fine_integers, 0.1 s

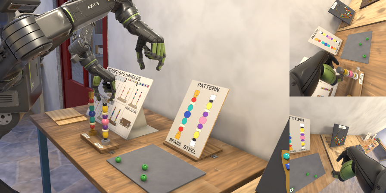R 520 -327 399, -1 0 -100, 92 -39 -1, 20, tips 15 22 125, 15 72 125, 6 43 73, -10 40 66, -21 39 59. L 383 -71 224, 1 -1 -100, -96 26 -1, 20, tips 15 -22 124, 16 -72 125, 6 -43 74, -10 -40 66, -21 -40 59. Base. Camera 365 -1178 547, 15 95 -27, 99 -16 2
52000,-32745,39906,-26114,-17344,105,2013,1505,2240,12468,1502,7197,12527,590,4309,7338,-1007,4003,6594,-2123,3896,5941,38301,-7095,22437,-19070,24957,-124,2017,1543,-2220,12415,1560,-7155,12492,647,-4320,7410,-961,-3999,6600,-2140,-3959,5926,0,0,0

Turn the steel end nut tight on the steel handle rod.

51874,-32900,39938,-26122,-17349,93,2015,1524,2229,12430,1524,7189,12492,579,4333,7376,-1010,4006,6601,-2092,3897,5947,38208,-7213,22437,-24133,20052,-92,1996,1541,-2197,12411,1557,-7144,12489,645,-4314,7371,-966,-4024,6578,-2121,-3955,5901,-1,-4,-3
